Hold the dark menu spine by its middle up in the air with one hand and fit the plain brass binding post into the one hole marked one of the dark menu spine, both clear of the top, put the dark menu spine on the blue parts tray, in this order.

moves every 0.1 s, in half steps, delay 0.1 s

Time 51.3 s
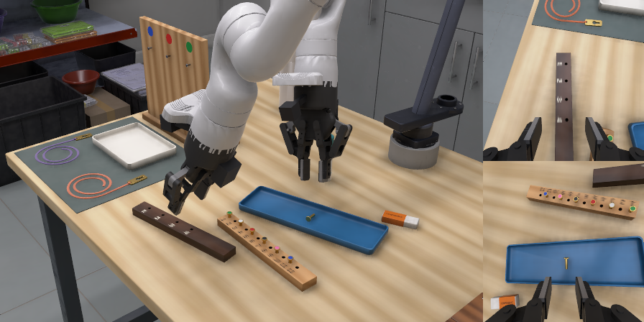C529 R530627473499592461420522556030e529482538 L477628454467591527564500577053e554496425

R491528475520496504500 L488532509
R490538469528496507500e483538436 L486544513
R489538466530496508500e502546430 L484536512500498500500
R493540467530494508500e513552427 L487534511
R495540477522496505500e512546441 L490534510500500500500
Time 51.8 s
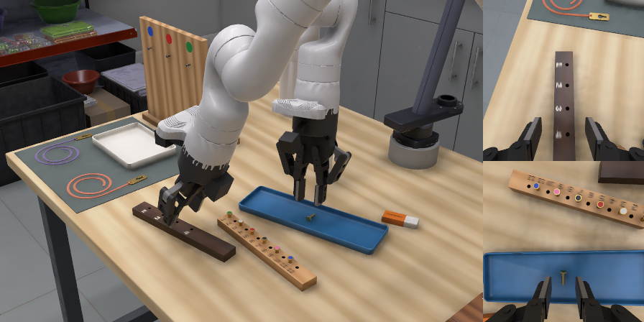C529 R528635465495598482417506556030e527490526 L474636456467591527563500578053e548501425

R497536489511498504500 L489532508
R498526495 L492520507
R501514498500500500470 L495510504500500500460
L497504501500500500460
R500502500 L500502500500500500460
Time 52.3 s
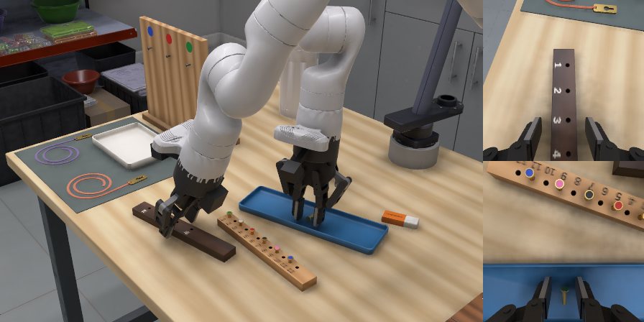C529 R527642463493599490416500555030e529498515 L471642458468591527563500577053e542506425

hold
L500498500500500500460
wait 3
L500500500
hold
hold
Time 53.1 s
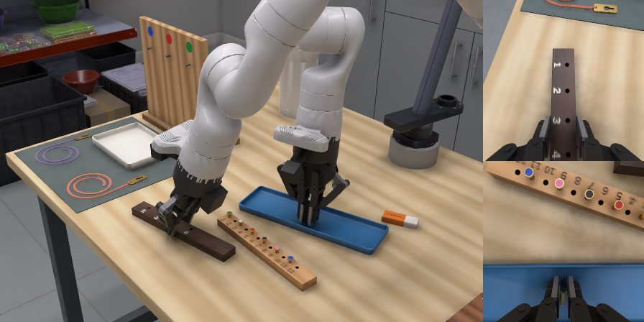C529 R527642463493599490416500555009e529498515 L471643458468591527563500577029e542506425

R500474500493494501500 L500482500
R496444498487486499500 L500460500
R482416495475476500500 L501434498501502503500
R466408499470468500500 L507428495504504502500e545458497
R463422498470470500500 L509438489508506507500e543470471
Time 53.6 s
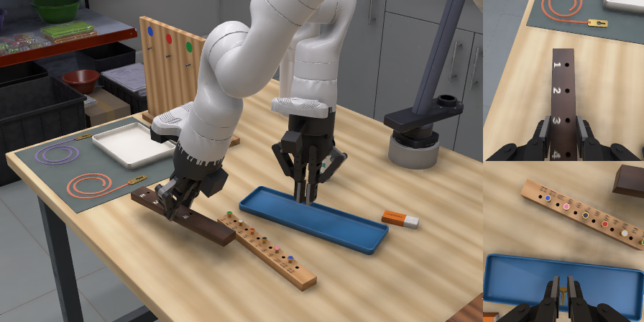C529 R525629463495597475409506542010e526490525 L472632458467590527564500577029e547501426

R464448499476476498500 L511460483510508508500e534488443
R464464499478478499500 L515472481511510509500e532498426
R463462496478478499500 L511468483513510509500
R466464499480478498500 L511470483513510509500
R465462497480480498500 L515476481513512509500
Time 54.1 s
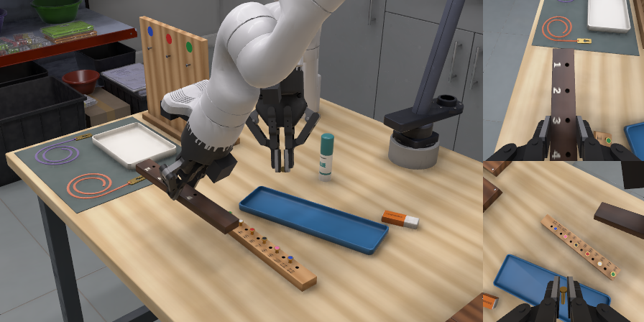C529 R515615462503589454402512518009e510482545 L475621453462584538570499571029e557497413

R467466498480480498500 L517480482513512509500
R467466498480480498500 L515482481513510509500
R467466498480480498500 L514480483513510509500
R468466496479480497500 L513480480513512509500
R465464497479478497500e390546572 L515480481513512509500
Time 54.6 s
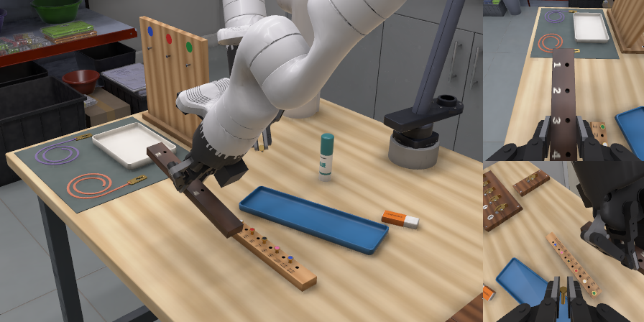C529 R507606462511580441401513499009e488484561 L479616449460577550576499564029e567500394

R463460498479476497500e386560579 L515480481513510509500
R459456496477476496500 L514480483513510509500
R456454496474474497500 L514480483513512509500
R452450496470470497500 L511482483511510509500
R446442495467466498500 L509486487510508508500
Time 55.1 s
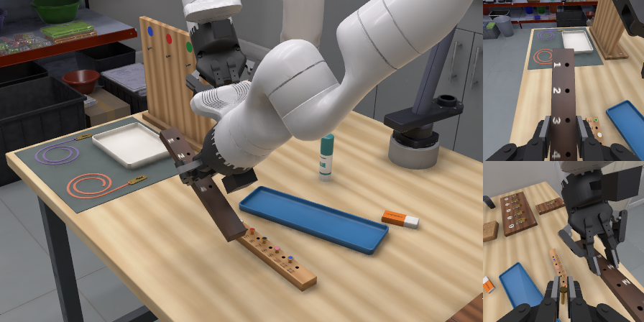C529 R497594461525567430404510475009e460499582 L483610444459567562583499556029e575507378

R438452488470468497500 L509490491506506506500
R437478477474474497500
R446504470481482497500 L500500500
R460518469490490497500
R479516477494494499500
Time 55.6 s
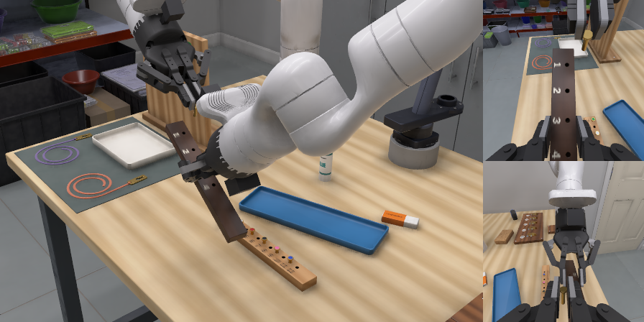C529 R481585457544548424413501450009e434540596 L485608442459562567585500552029e578511373

R491508491
R496502498
hold
hold
R500504500506500506500
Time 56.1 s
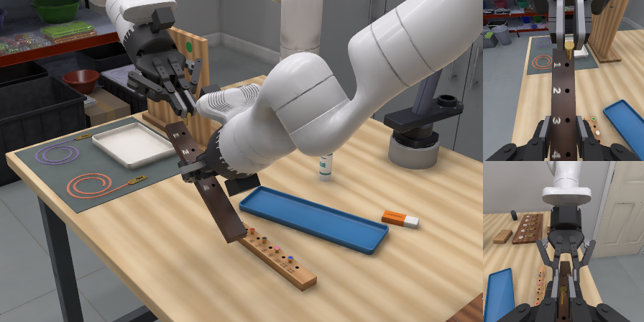C529 R478587455546545424415499448009e432547594 L485608442459562567585500552029e578511373

R500506500510500510500
R500506500510498510500
R497506501508498507500
R500504500504498505500
hold
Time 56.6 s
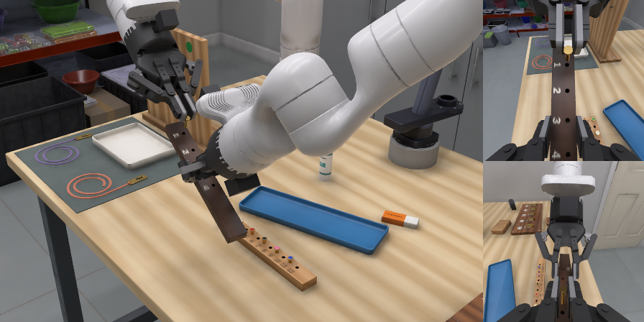C529 R478589455544554428415498447009e434539590 L485608442459562567585500552029e578511373

hold
hold
R498508504
R496514507498500499500
R495514509
R497510505
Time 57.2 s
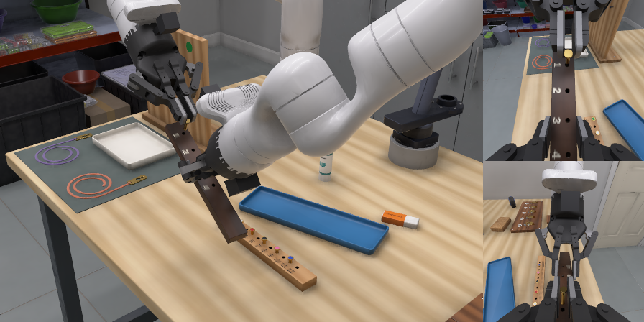C529 R478590455544554428416497446009e434540591 L485608442459562567585500552029e578511373

R501508503
R499508502
R498508504
R497508505
R497508505 L500498500502500501500
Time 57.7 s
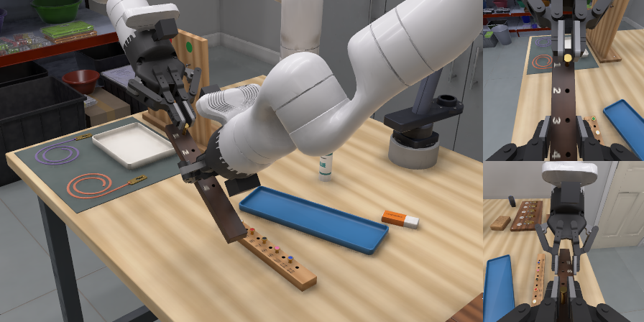C529 R477593456544553428416497446009e433542592 L485608442459562567585500552029e578510373

R495510504
R496510503
hold
R499504502
hold
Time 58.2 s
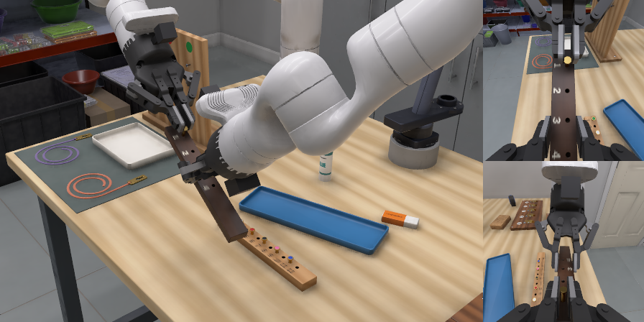C529 R477594457544553428416497446009e433543593 L485608442459563566585500552029e578510374

L500498500504500502500
R499504502501500498500 L501498498512500507500
L501500498522500514500
R499504502500500500500 L502500496527500517500
R499502502500500500500 L502498496527500517500
L502498496528500515500
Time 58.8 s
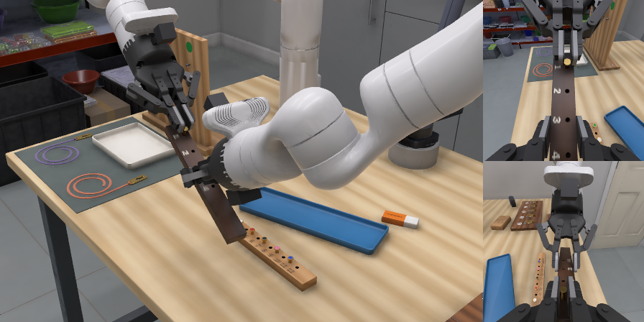C529 R477594457544553427416497447009e433544593 L485608442455551573585500552029e582522363

R496504503500500500500 L501500498528500515500
L502500496527500517500
L504498497527498517500
R499502502 L504498497527498517500e524606465
L501500498526500515500e518604476
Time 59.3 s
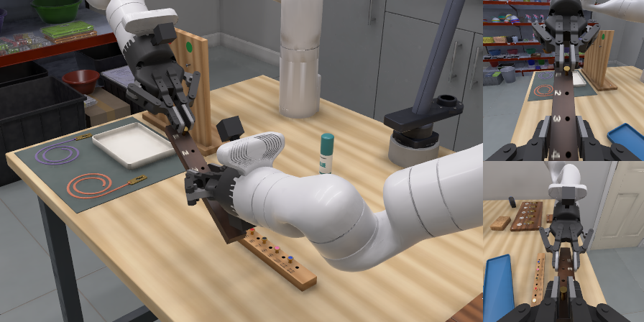C529 R476594457544552427416497447009e432544593 L485608441449525582585500552029e589550348

R499502502500500500500 L501500498526500515500e518610480
L501500498525500516500
R499504502 L501502498
R498506504 L501498498507500504500
R495508504
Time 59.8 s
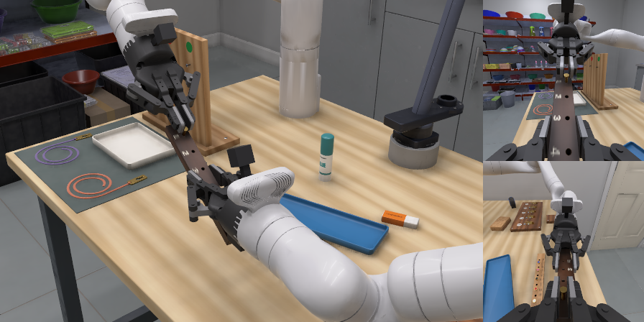C529 R477594457544552427415497447009e432545594 L485609441448502585585500552029e592574344

R495510504
R495510504
hold
hold
hold
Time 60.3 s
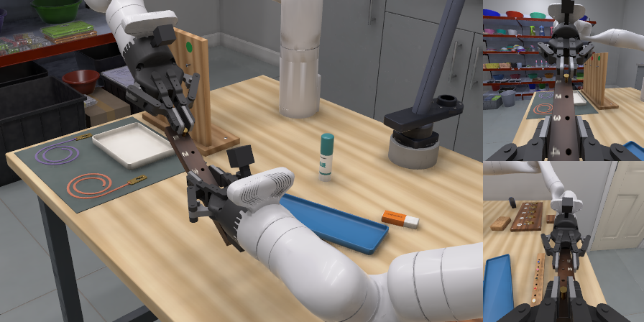C529 R476595457545551426416497447009e432546594 L485610441448503585585500552028e592574344

R498504504
R499500502503500499540
R499500502503500499540
R499502502502500501540
R500500500500500500540
R501498498500500500525
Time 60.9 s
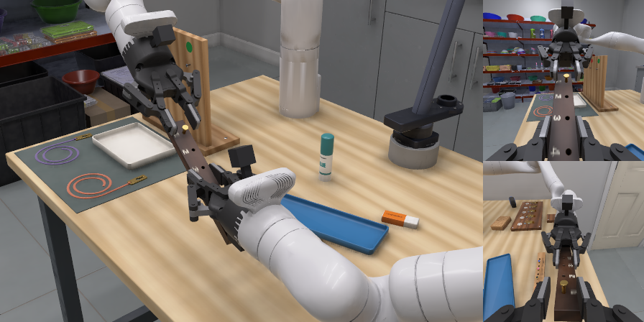C529 R476595458545552427416497447043e432546594 L485609440448500585585500552028e592575343

hold
R500500500502502496500
R498504499510514478500
R496510500517526457500
R495510502525534447500
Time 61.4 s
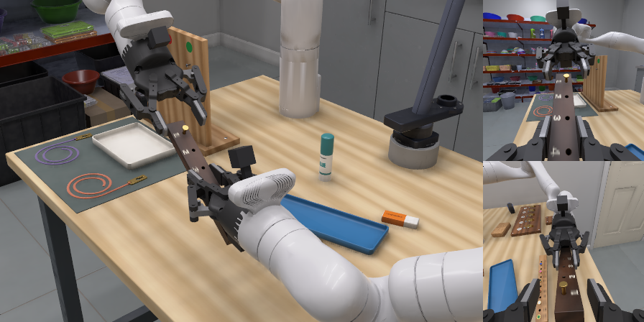C529 R476596457545550426412511453057e432545594 L485609441448501585585500552028e592575343

R496510503532538442500
R500506500535538441500
R499508502536536442500
R500504500535536444500e509470491
R498502499536538442500e511470492
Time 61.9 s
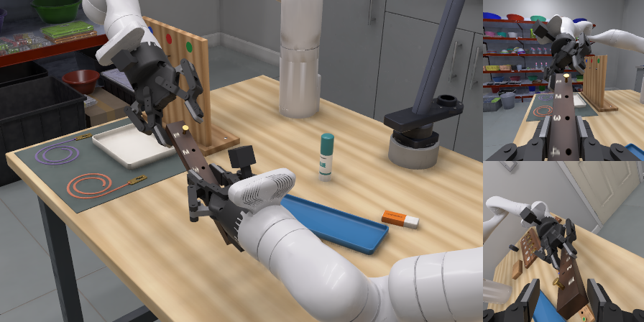C529 R475598458546548425425566497057e434540594 L485609441448501585585500552028e592575343

R500502500537538441500
R500500500535538444488
R500500500526528457500
R503500499517518473460
R501502498509510487460
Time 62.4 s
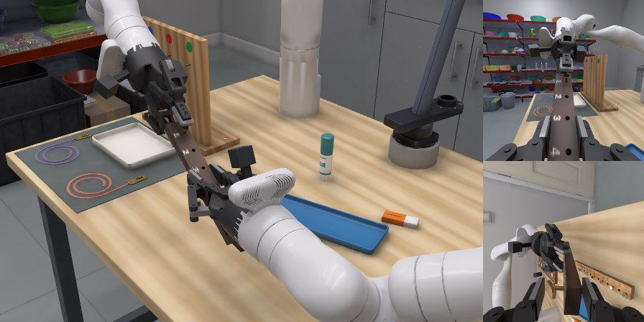C529 R475599458546548425471588538041e437532591 L485609441448501585585500552028e592575343

R505502498502502496468
hold
R504500500
R504502500
L498500504496500498500
L498500504489500491500
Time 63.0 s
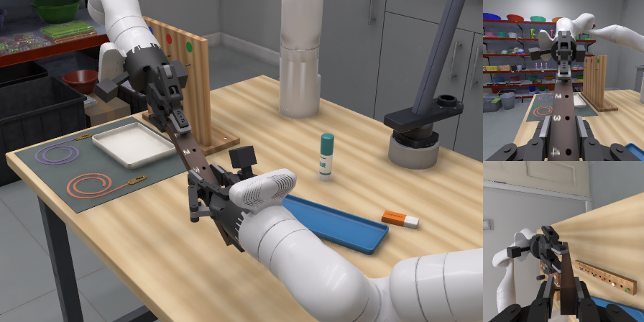C529 R475599458545549425475587542023e438530591 L485609440448501585585500552029e593575343

L498498504480500487500
R504500497500498500500 L498498504475500484500
L498498504473500483500
L497498505473500483500
L497498505472500485500
